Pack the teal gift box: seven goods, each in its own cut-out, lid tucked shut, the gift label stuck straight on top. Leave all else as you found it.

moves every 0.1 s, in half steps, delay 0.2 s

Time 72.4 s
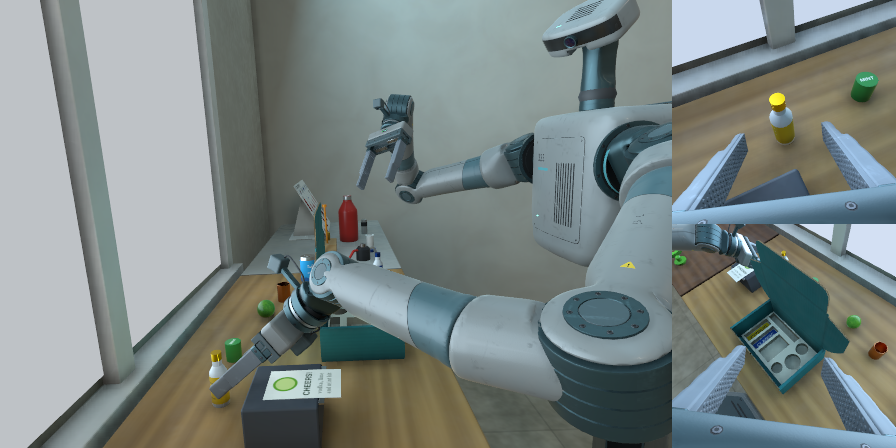C511 R522527517464576447435521573094e569537606 L450595408429567523531500595092e556548330

R470564601518556519500 L479520506
R477552581514554520494 L487514505501500502494
R485538561510548522500
R491526544507538519496 L498502501500500500494
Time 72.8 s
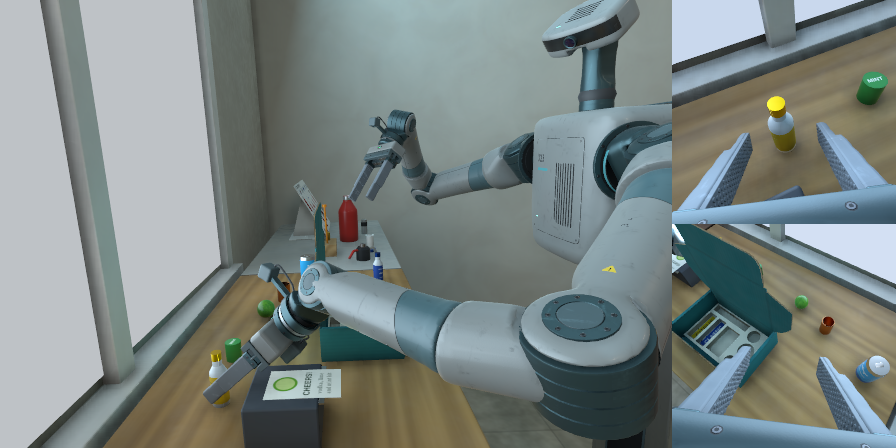C511 R515539535447577465455509589082e584540615 L446598410429567523531500595080e553550333

R496516529506528515500 L500498500500500500500
R498508518504518509500 L500498500500500500494
hold
L502498499500500500494
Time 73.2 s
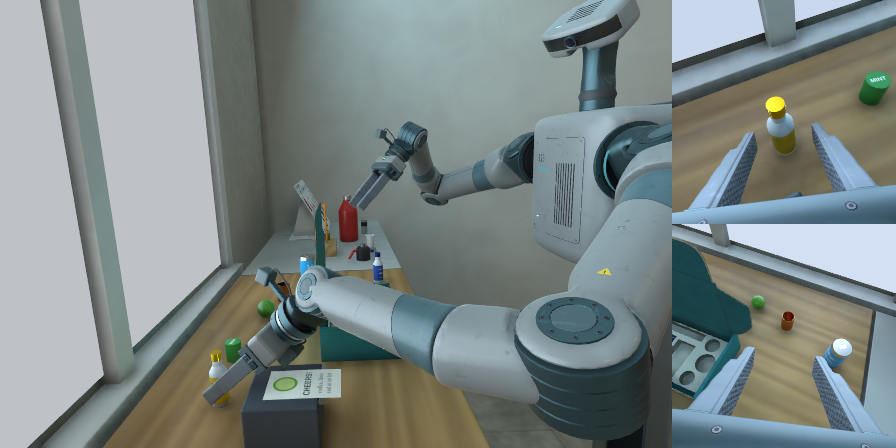C511 R512544544433572483477501597072e592542617 L445600410429567523531500595068e553551334

hold
L502498499500500500494
hold
L502498499500500500494
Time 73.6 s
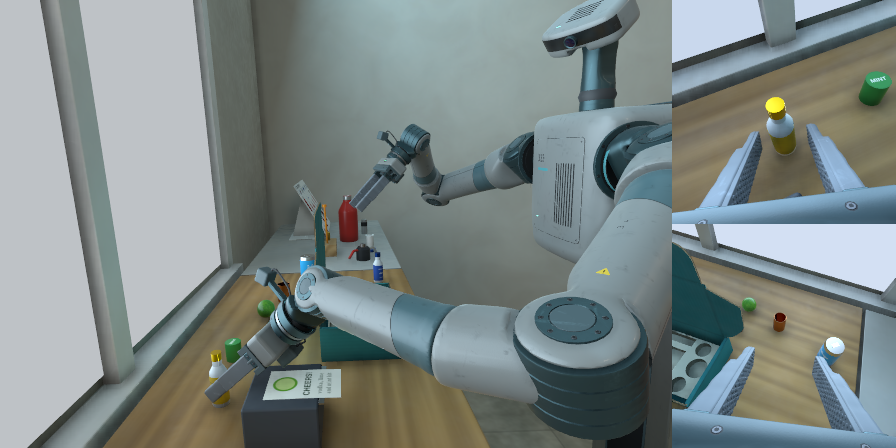C511 R512545545431571486481500598072e592543617 L445600410429567523531500595056e553551334

hold
R504496499 L502498499500500500494
hold
L502498499500500500494
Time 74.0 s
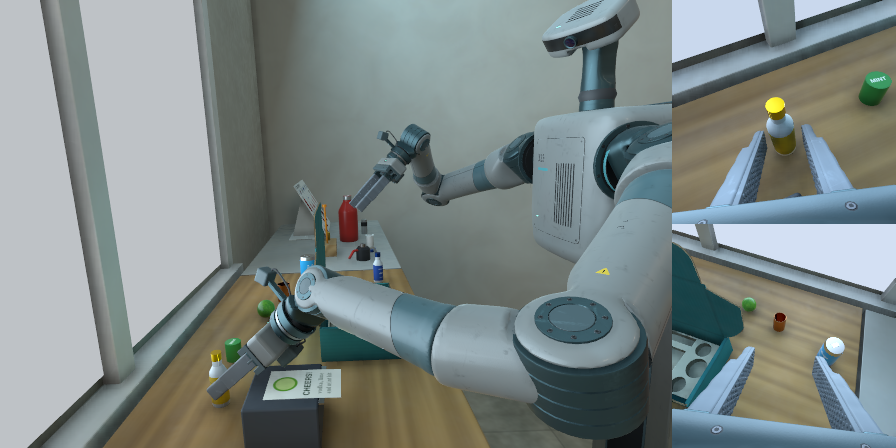C511 R512545545431571487481500598072e592543617 L445600410429567523531500595044e553551334

hold
R504498499 L502498499500500500494
hold
L502498499501500502494
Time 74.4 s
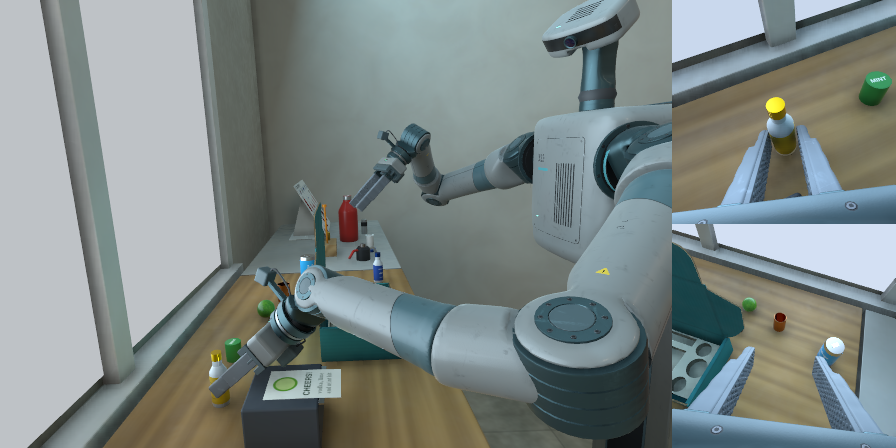C511 R512545545431571486481500598072e592542617 L445600410429567523531500595032e553551334

R501498504499500498514 L498486501
R499500515500504494500 L493468503
R496502536499508485500 L489452504494506502500
R492506559500510477500 L493448503482514503500
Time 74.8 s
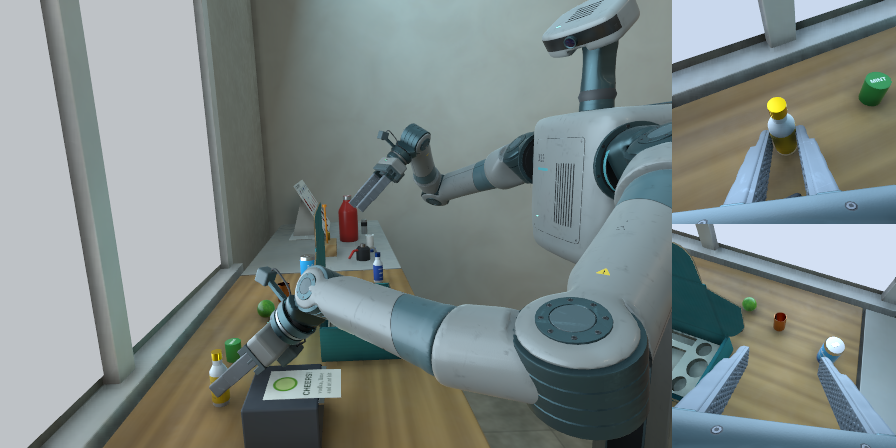C511 R512545545431571486481500598086e592542617 L445599410429567523531500595029e553551334

R492510582499514468500 L503448497468524506500
R500516603499516462500 L517446489458532507500
R514520606500520461500 L535442480450538508500e494432479
R534522596504524466500e531456520 L554432473445542506500
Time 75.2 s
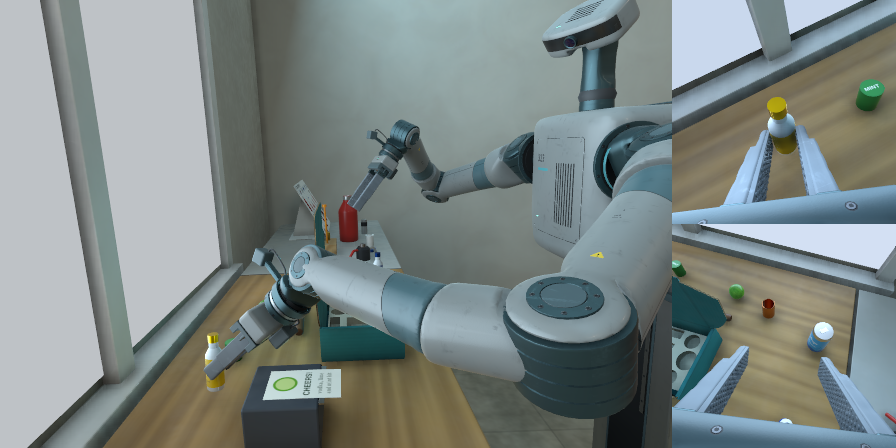C511 R510546555440580490487503599086e592540618 L444591410430568521539511592029e550546334

R543522576507524474500e533454520 L572424471444544504500
R543516557507520480500 L585418470442544500500
R530512536506514487500 L595418475442544498500
R518506519 L602420481444546498500
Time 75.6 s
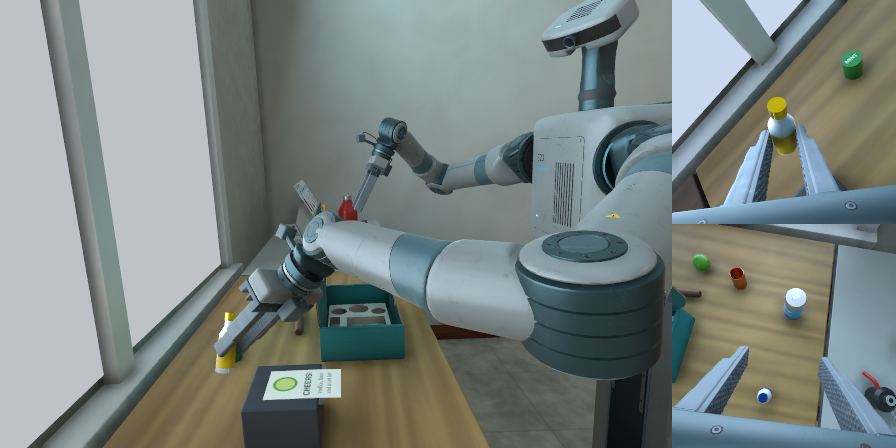C511 R515550570455589498500502600086e597533622 L452581407432571516557538573029e551534330

L605424490443546496500
R503500503502502499500 L606428499445548495500
L606436509445548495500
Re492504496 L601446520445550497500e490436508
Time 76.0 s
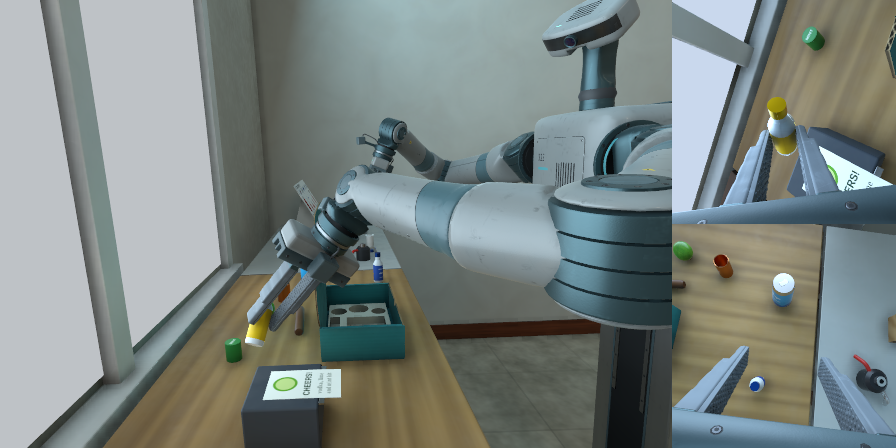C511 R517551574459591501505501600086e600530623 L468568404436576510572556541029e554522324

L597456532447550496500
L593466542447552496500
L587476551450552497500
L580484560450554497500
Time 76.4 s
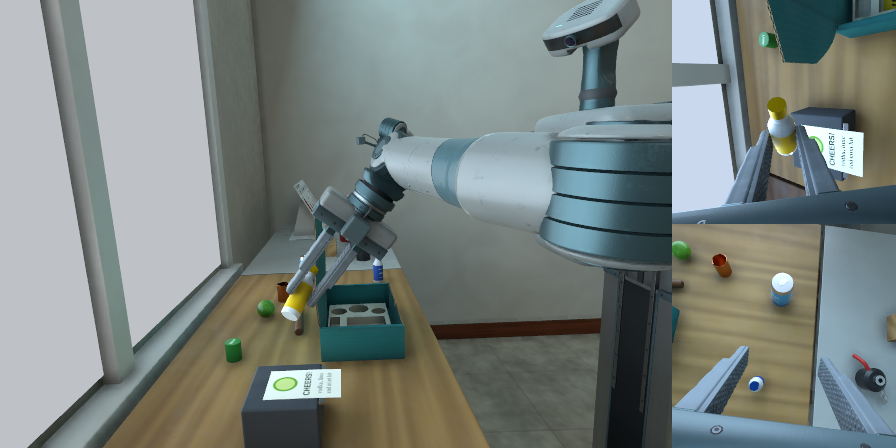C511 R517551574459591502505500600086e600530623 L484559408439579504579561502029e553512324

L575494568451554499500
L569504575451554499500e438464581
L562514579453554500500e437466594
L555524584454554502500
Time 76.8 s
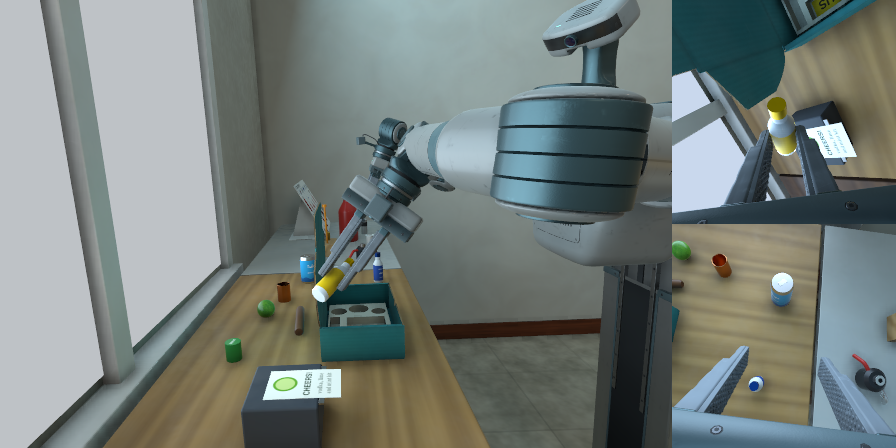C511 R517551574459591502505500600086e600530623 L496557418440580499574555462029e546505332

L549534586454556502500
R503496497 L542544589455556504500
L535554587455556504500
L530566585455556506500
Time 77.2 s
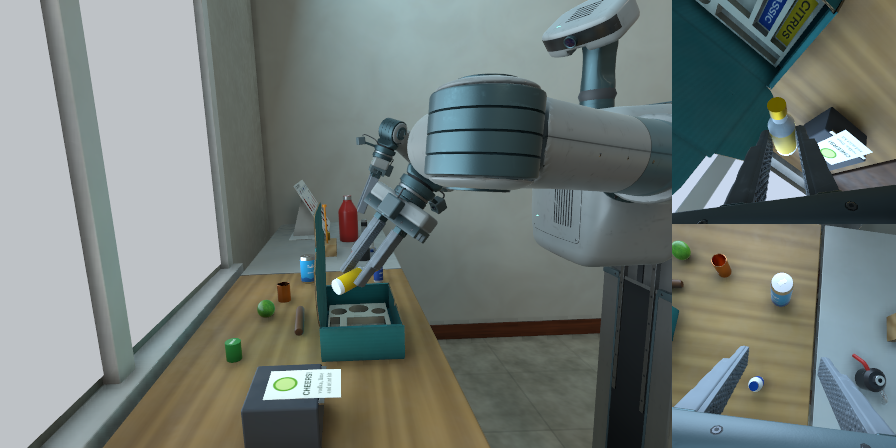C511 R517551574459591502505500600086e600531623 L505562432438579497556541428029e535500348

L524580574455556506500
L518592564455556506500
L512598549457552505500e474530595
L508594533458546503500e479530576
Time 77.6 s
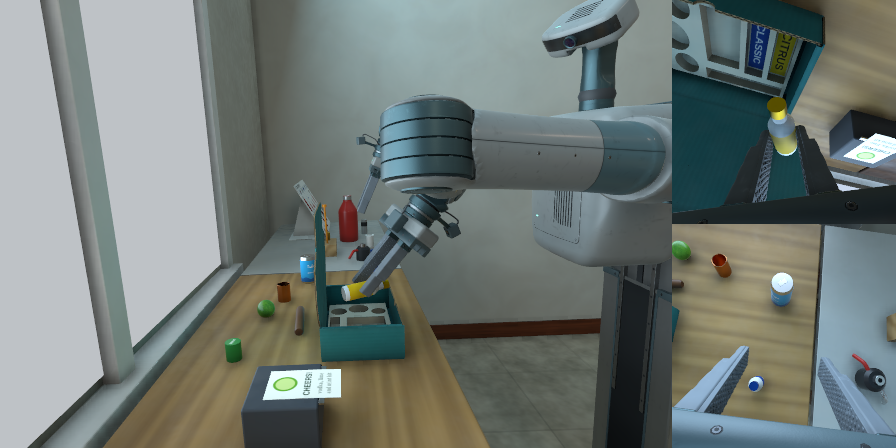C511 R518551574459591502505500600086e599531623 L509575446435576497525518405029e525503371

L505582519467536502500e486524561
L505564509474528499500e493524537
L503542503483518500500
L504522500
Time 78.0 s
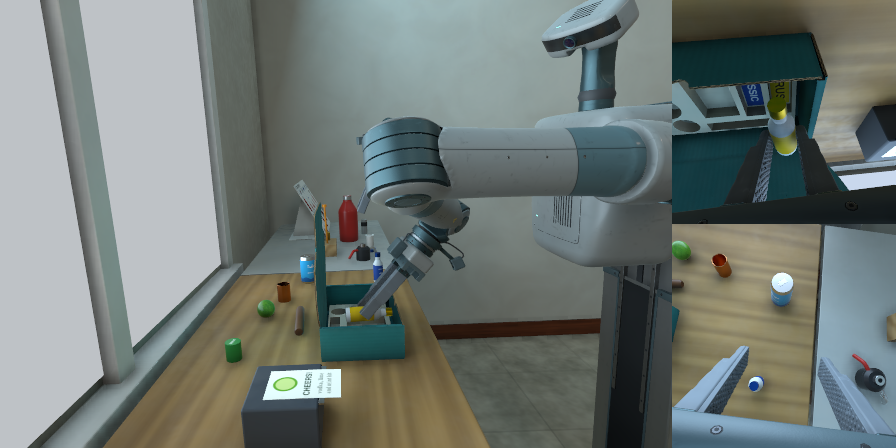C511 R518551574459591502505500600086e599531623 L510588451433574496505499400029e522507381

L504508499
hold
hold
hold
